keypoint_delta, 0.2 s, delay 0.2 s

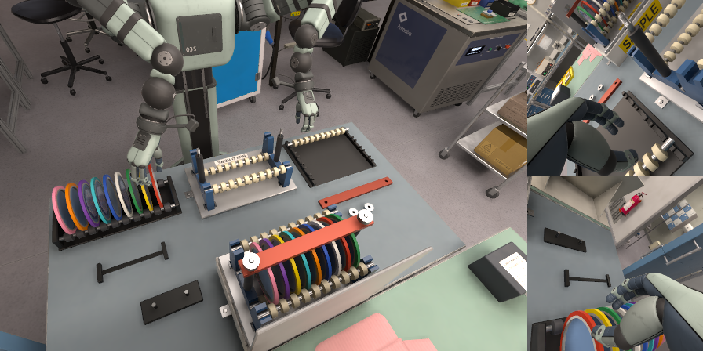R -229 558 436, 1 100 1, -43 1 -90, 32, tips 13 16 105, 20 61 105, 6 62 106, -8 34 55. L 184 620 736, -1 100 0, -41 0 91, 31, tips 12 -17 104, 20 -61 105, 5 -61 105, -8 -34 55. Base. Camera 734, 7 77 63, 100 -9 0

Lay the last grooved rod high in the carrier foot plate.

R500499501503501504499501496t500500500i500500500m500500500r500500500 L580547540499499505503499497t500500500i500500500m500500500r500500500 B500500500
